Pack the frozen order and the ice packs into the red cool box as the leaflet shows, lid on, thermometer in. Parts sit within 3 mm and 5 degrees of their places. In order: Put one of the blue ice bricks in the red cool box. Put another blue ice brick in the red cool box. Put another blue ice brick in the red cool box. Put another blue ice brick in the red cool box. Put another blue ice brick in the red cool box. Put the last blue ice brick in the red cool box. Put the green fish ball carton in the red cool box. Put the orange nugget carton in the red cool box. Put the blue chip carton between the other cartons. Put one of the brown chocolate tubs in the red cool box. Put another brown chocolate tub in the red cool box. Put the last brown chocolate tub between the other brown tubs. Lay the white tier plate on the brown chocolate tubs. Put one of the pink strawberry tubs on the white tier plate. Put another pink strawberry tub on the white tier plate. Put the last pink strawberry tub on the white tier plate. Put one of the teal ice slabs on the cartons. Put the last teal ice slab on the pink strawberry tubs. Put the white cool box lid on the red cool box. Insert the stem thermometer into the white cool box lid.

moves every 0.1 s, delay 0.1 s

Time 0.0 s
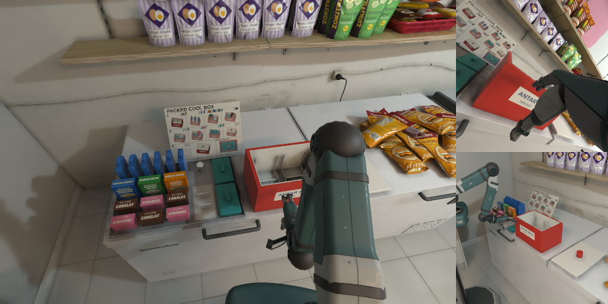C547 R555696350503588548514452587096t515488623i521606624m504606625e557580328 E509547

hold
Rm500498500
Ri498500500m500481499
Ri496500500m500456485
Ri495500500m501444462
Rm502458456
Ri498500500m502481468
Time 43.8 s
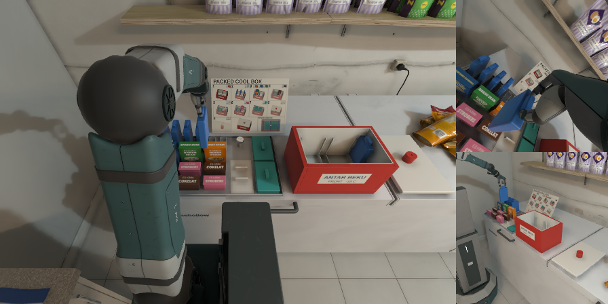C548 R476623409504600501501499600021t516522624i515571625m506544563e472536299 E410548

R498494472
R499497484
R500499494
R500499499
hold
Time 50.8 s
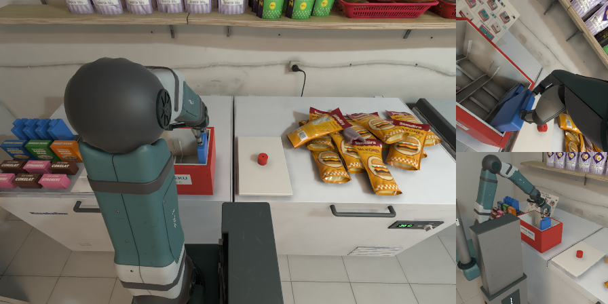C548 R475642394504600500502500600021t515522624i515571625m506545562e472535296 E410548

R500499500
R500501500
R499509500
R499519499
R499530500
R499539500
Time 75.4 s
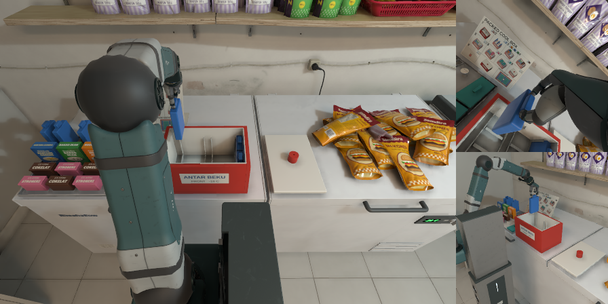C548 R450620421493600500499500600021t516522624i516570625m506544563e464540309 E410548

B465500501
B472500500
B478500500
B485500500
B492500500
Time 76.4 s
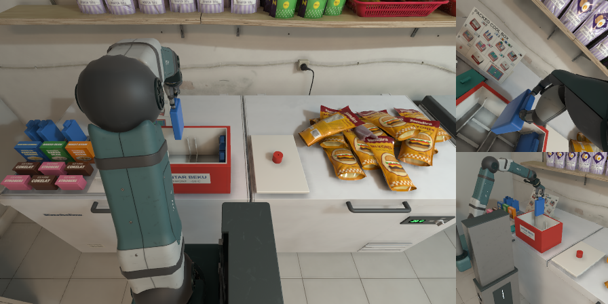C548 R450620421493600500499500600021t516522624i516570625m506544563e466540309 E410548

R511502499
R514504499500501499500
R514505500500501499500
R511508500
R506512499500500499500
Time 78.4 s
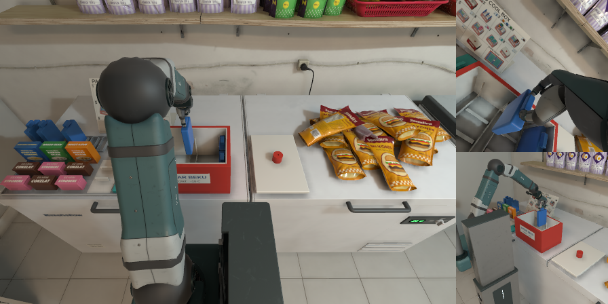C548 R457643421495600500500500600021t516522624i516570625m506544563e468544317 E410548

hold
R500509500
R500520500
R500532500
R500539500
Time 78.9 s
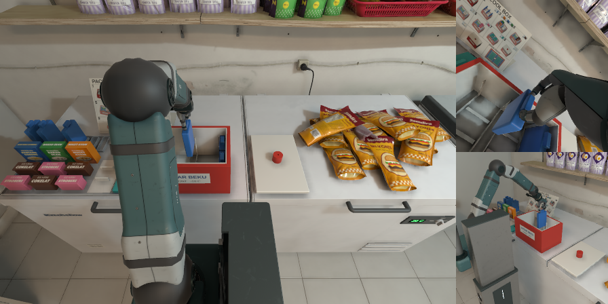C548 R457649421495600500500500600021t516522624i516570625m506544563e467546319 E410548

R500540499
R500536499
R500526499
R500517500
R500512499
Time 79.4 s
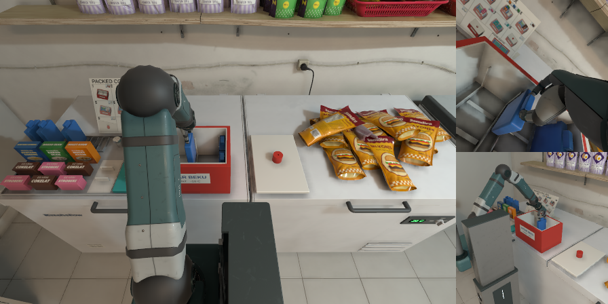C548 R457667421495600500500500600021t516522624i516570625m506544563e467553328 E410548

R500510499
R500506499
hold
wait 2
R500499500500500500500
hold
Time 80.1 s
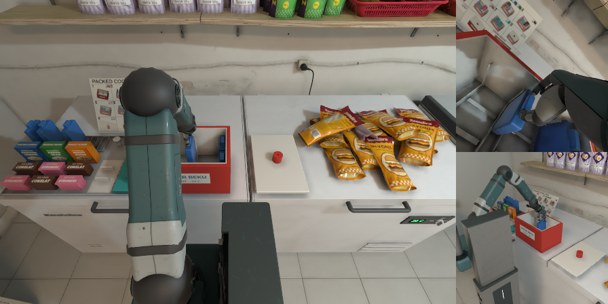C548 R457671421495600500500500600021t516522624i516570625m506544563e467555331 E410548

hold
hold
R500499500
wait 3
R500500500t502517496i502484496m500501500
Rt500505499i500495499m500501500
Rt500499500i500501500m500499500
Rt500497500i500503500m500499500
Rt500495500i500505500m500499501
Rt500490500i500511500m500500505
Rt500492500i500509500m500500506
Rt500496500i500505500m500500506
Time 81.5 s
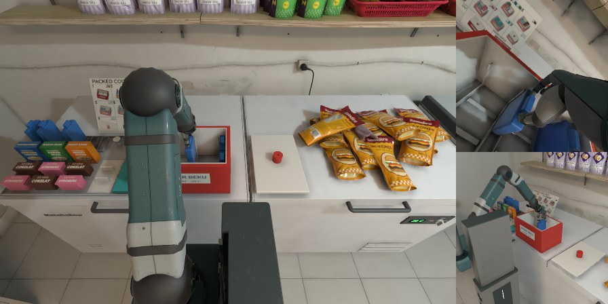C548 R457671421495600500500500600033t515514624i515579626m506543566e467555331 E410548

Rm500500506
Rm500500505
R500498500
R500493500
R500487500
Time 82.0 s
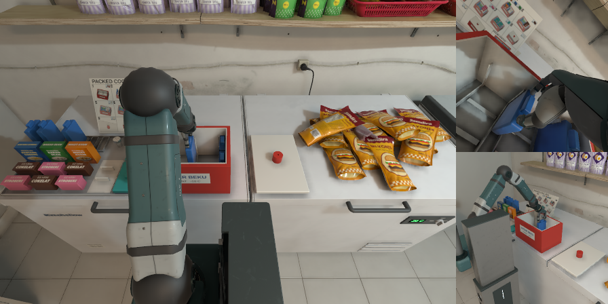C548 R457670421495600500500500600036t515511624i516582625m506543574e467555331 E410548

R500479500
R501472501
R502472505
R504477512
R507486524499500499500
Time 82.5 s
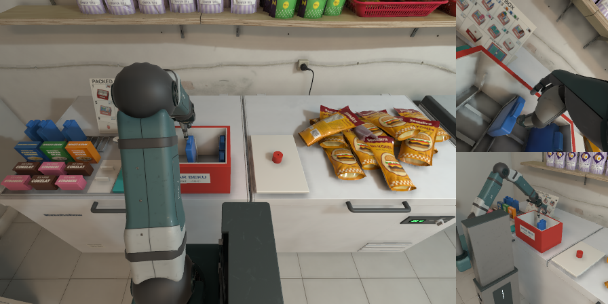C548 R457658423495600500501500600036t515511624i516582625m506543574e467550326 E410548

R510493535499500498500
R513496543500500498500
R514497546501500498500
R514497544501500498500
R512497540
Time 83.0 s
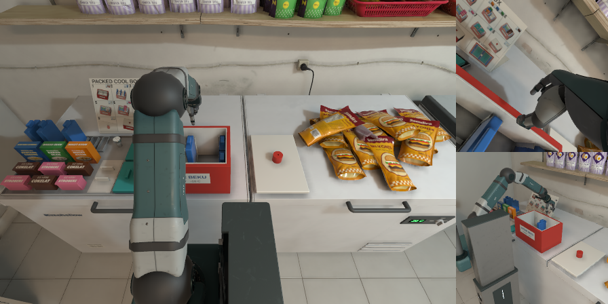C548 R463654443498600499500501600036t515511624i516582625m506543574e469559335 E410548

R510498530501500499500
R507499519
R503499509
R501499503
hold
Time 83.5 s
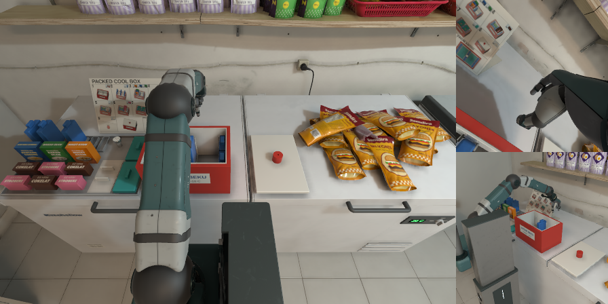C548 R467654454500600500501500600036t515511624i516582625m506543574e470569343 E410548

hold
hold
B504500500
B511500500
B518500500
B525500500
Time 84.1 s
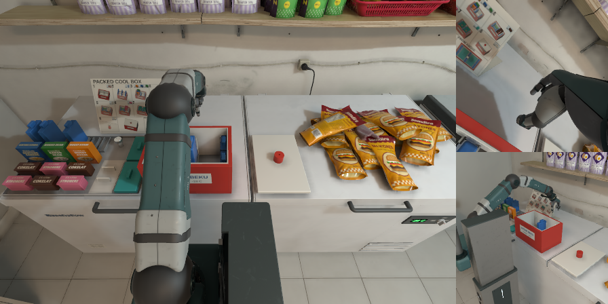C548 R467654454500600500501500600036t515511624i516582625m506543574e471569343 E410548

B531500500
B538500500
B544500501
B549500501
B554500501
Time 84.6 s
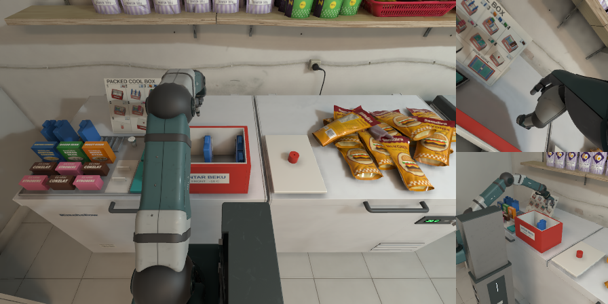C548 R467654454500600500501500600036t515511624i516582625m506543574e473569343 E410548

B559500500
B563500500
B566500501
B569500501
B571500501
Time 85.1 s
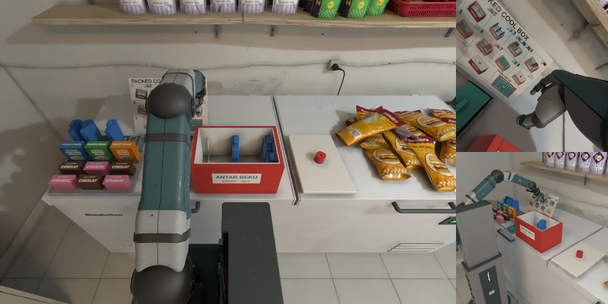C548 R467654454500600500501500600036t515511624i516582625m506543574e474569343 E410548

B573500501
B573500501
B573500500
B572500500
B571500501
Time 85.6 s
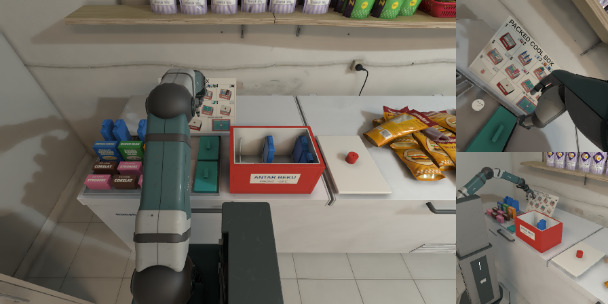C548 R467654454500600500501500600036t515511624i516582625m506543574e474569343 E410548

B569500501
B566500501
B562500501
B558500501
B554500500
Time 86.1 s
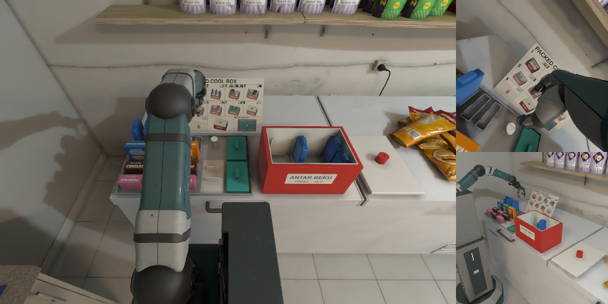C548 R467654454500600500501500600036t515511624i516582625m506543574e474569343 E410548

B549500500
B542500500
B536500500
B530500500
B524500500
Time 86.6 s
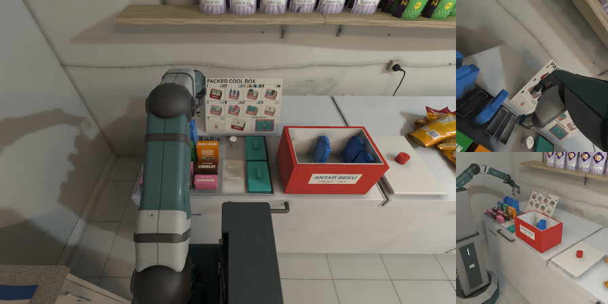C548 R467654454500600500501500600036t515511624i516582625m506543574e472569343 E410548

B517500501
B510500500
hold
hold
hold
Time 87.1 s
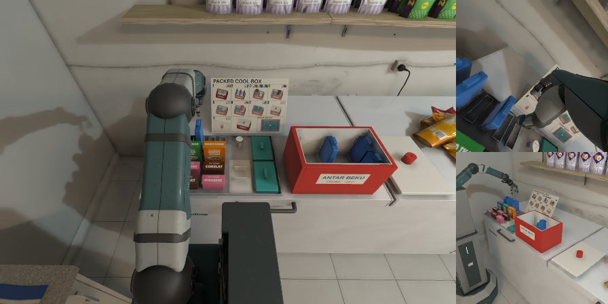C548 R467654454500600500501500600036t515511624i516582625m506543574e471569343 E410548

hold
hold
hold
hold
R498506500t500498500i500502500
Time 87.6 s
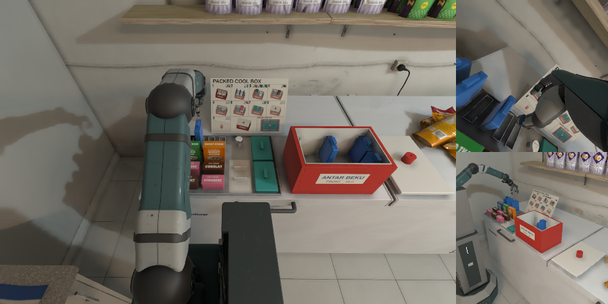C548 R467654454500600500501500600036t515511624i516582625m506543574e470569343 E410548

R495514501500501501500
R492524502500501502500
R491529502500501502500
R493527501
R495522501
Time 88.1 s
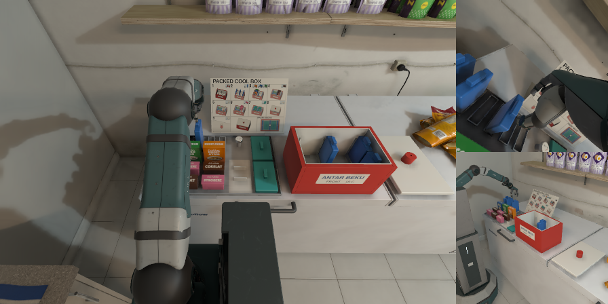C548 R464664455498600500502500600039t515510624i515584625m506543574e469574346 E410548

R497519500
R499518500
R500515500
R500513500
R500508500
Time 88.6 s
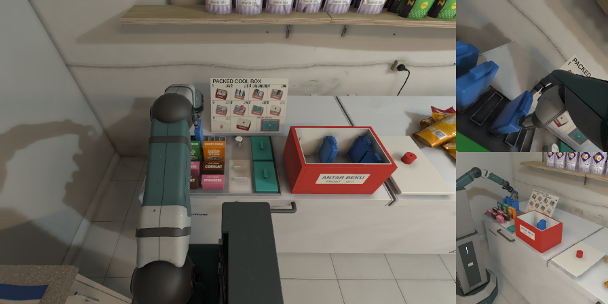C548 R463674455497600500502500600039t515510624i515584625m506543574e469579349 E410548

hold
R500500499
hold
hold
Ri499500500
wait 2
Rt499512500i500488500
Rt500512500
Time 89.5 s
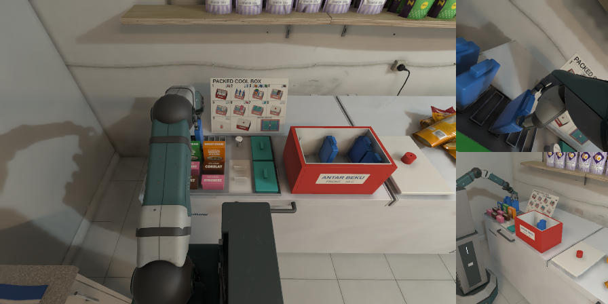C548 R463675455497600500502500600040t515509624i515584625m506543574e469580349 E410548

Rt500511500i501488500
Rt500509500
Rt500497500i500494500
Rt500499500i500498500
Rt501507499i501490498m500500499
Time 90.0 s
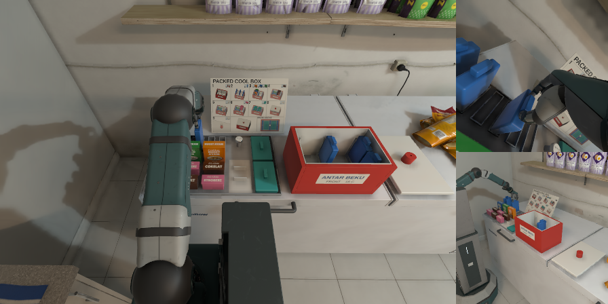C548 R463675455497600500502500600023t515520625i515572626m506543574e469580349 E410548

Rt501518496i502482495m500500497
Rt502523494i503477492
Rm500500497
R500496500t502524494i504476492m500500497
R500489500i504476493m500500497
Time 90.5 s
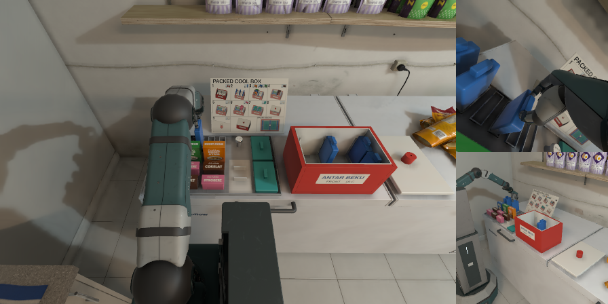C548 R463675455497600500502500600021t515520624i515569625m507543571e469580349 E410548

R500477500m500500497
R500466500m500500497
R500457500
R500450500m500500497
R500446500
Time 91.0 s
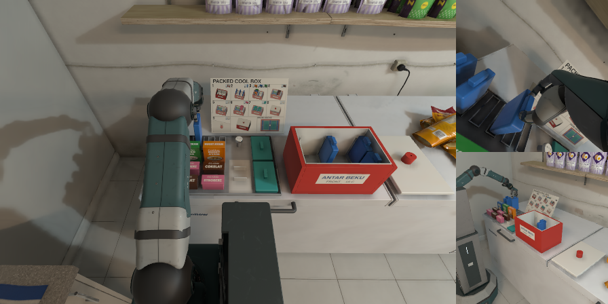C548 R463662455497600500502500600021t515520624i517569625m507544566e469574346 E410548

R500446499
R500449496t503524494m500501498
R500454491
R500463481
R500473468
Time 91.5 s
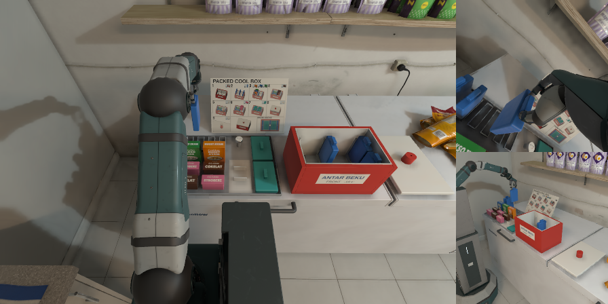C548 R463636454497600500502500600022t515520624i517569625m507544563e469563338 E410548

R499481458
R499487451
R499490448
R499491448
R499490448499499500500
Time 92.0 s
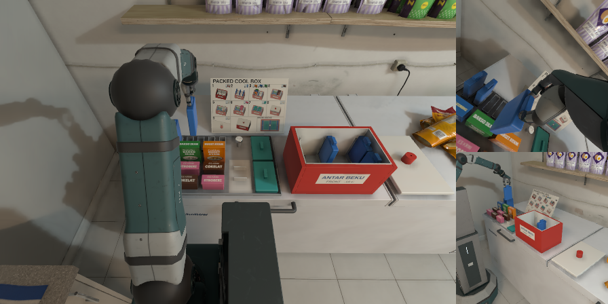C548 R463626431497600501502499600022t515520624i517569625m507545563e469545318 E410548

R499490448
R499491449
R499492452
R499493460
R499494471
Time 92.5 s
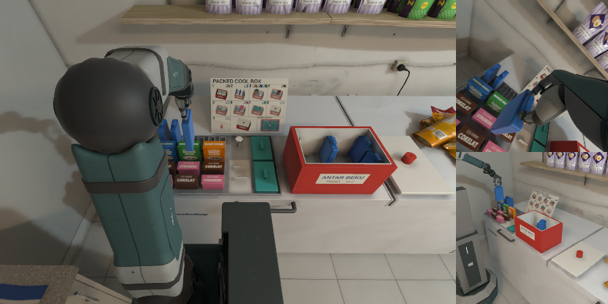C548 R462622404497600501501499600022t515520624i517569625m507545563e470535294 E410548

R500496484
R500498494t504525494
hold
hold
B498500500
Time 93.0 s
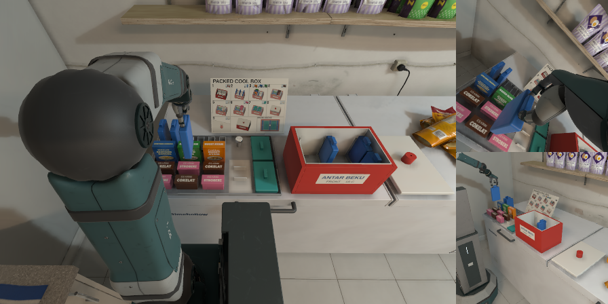C548 R462620396497600500501500600022t516520624i517569626m507545563e470533286 E410548

B493500500
B486500500
B479500500
B471500500
B464500500
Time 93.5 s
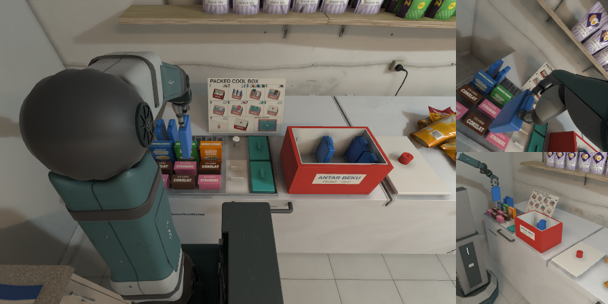C548 R462621396497600500501500600022t517520624i517569626m507545563e470533286 E410548

B457500500
B451500500
B446500500
B441500500
B437500500
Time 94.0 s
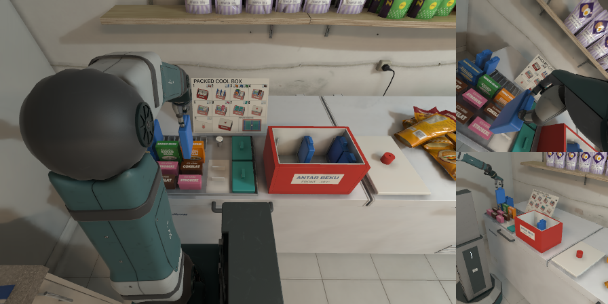C548 R462621396497600500501500600022t517520624i517569626m507545563e470533286 E410548

B434500499
B431500499
B428500500
B427500500
B428500500
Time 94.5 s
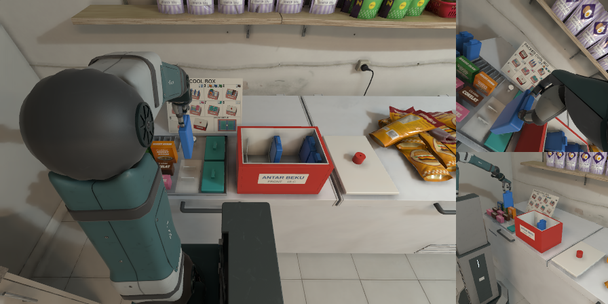C548 R462621396497600500501500600022t517520624i517569626m507545563e470533286 E410548

B428500500
B429500500
B431500500
Rt501524493 B434500500
B438500500
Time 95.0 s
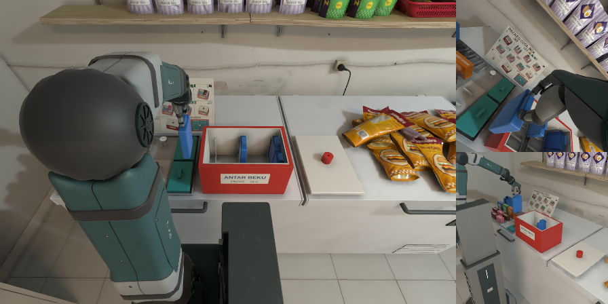C548 R462620396497600500501500600022t517520624i517569626m507545563e469533286 E410548

B442500500
B447500500
B452500500
B459500500
B465500500
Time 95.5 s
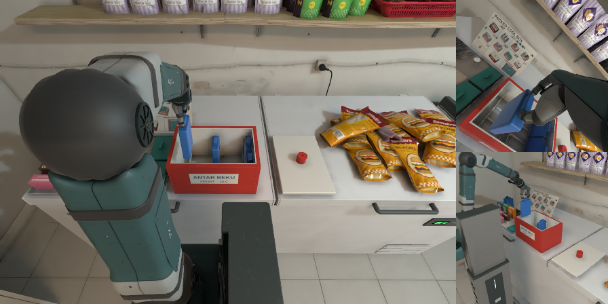C548 R462620396497600500501500600022t516520624i517569626m507545563e469533286 E410548

B472500500
B479500500
B487500500
hold
hold
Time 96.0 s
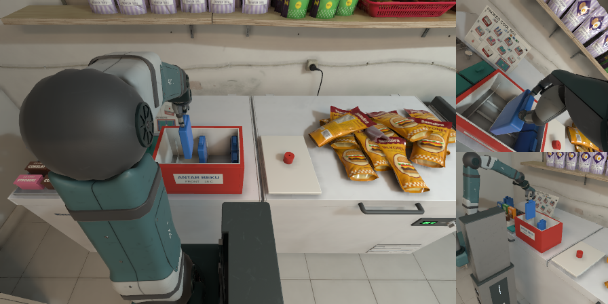C548 R462620396497600500501500600022t516520624i517569626m507545563e469533286 E410548

hold
hold
hold
R506500500
R510501499500501499500
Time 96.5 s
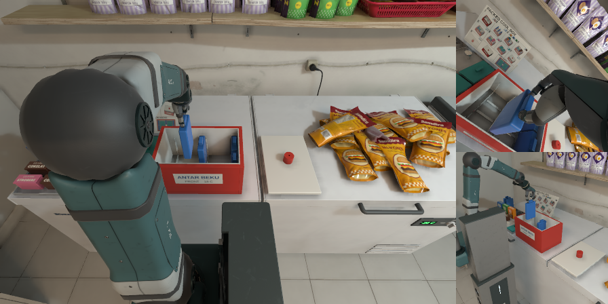C548 R462620396497600500501500600022t516520624i517569626m507545563e470533286 E410548

R513502499500501499500
R515502499501501498500
R513505500
R510508500500501499500
R506511500
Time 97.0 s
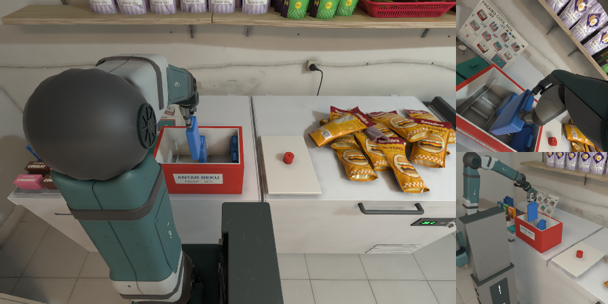C548 R468622396499600501503499600022t516520624i517569626m507545563e470533287 E410548

R503512500
R501512499
R501512499
R501511500
R500510500
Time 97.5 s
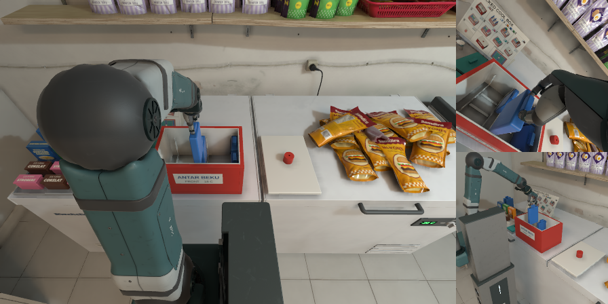C548 R470629396500600500503500600022t516520624i517569626m507545563e471534290 E410548

R500509499
R500509499
R500510500
R500511500
R500512500
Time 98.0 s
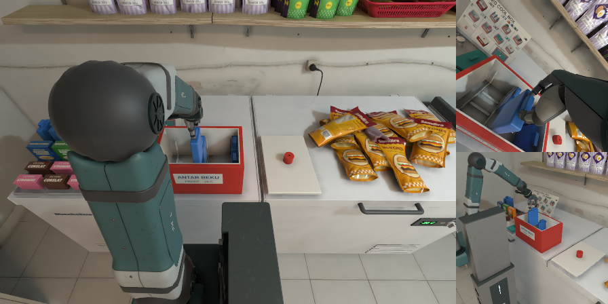C548 R470635396500600500503500600022t516520624i517569626m507545563e471534293 E410548

R500512499
R500511499
R500509500
R500505500
hold
